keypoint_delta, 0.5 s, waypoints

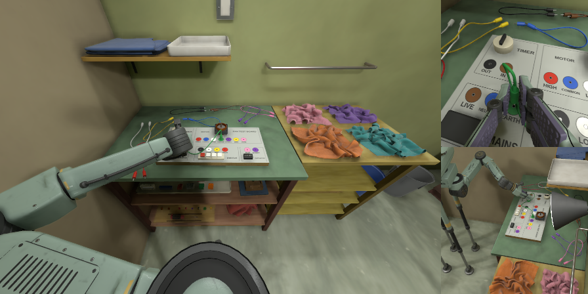R -171 444 505, -19 65 74, 97 0 25, 13. Base. Camera 511, 0 69 73, 100 0 0

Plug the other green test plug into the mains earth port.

R500507500505504498496504496
